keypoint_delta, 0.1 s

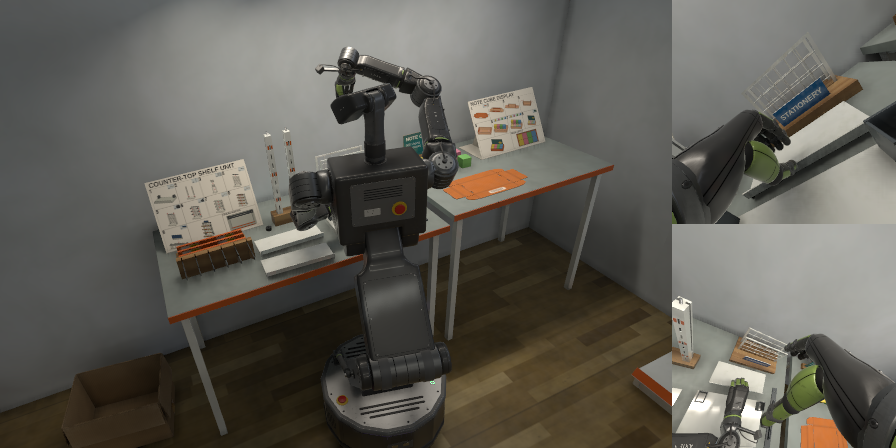R -16 556 1734, 0 100 0, -17 0 99, 96, tips 15 -12 123, 21 106 124, 4 106 125, -13 107 122, -28 104 102. L 4 1000 1793, -20 88 43, 36 47 -80, 24, tips 15 -27 124, 21 -66 125, 4 -66 125, -12 -67 122, -27 -69 109. Base. Camera 1798, -4 53 85, 100 7 0

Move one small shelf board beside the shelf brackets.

R500500500 L499499500499499503502503496t500500500i500500500l500500500
